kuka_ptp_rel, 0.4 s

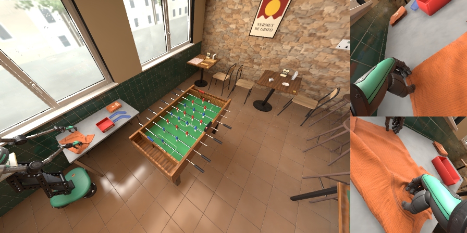R joints 35 12 -69 59 34 -32 9, 468 27 20, -1 -1 -100, 75 66 -1, 32, tips 15 23 124, 21 70 126, 3 70 125, -13 70 122, -28 72 109. L joints 18 21 -10 53 21 -33 6, 529 366 16, 1 0 -100, -99 -15 -1, 31, tips 15 -24 124, 21 -70 125, 4 -70 125, -13 -70 122, -28 -73 109. Torso joints 448. Base. Camera 796 -1573 1436, 48 46 -74, 64 -76 -6

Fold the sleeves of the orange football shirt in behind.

R: PTP_REL {A1 -1.91, A2 3.11, A3 0.39, A4 4.67, A5 -1.83, A6 -0.73, A7 1.61}
R: GRIP(31.5)
R: SET_middle({middle_x 1.1, middle_y 0.1, middle_z -0.1})
L: PTP_REL {A1 0.08, A2 -0.08, A3 -0.02, A4 -0.09, A5 -0.12, A6 0.02, A7 0.06}
L: GRIP(31.5)
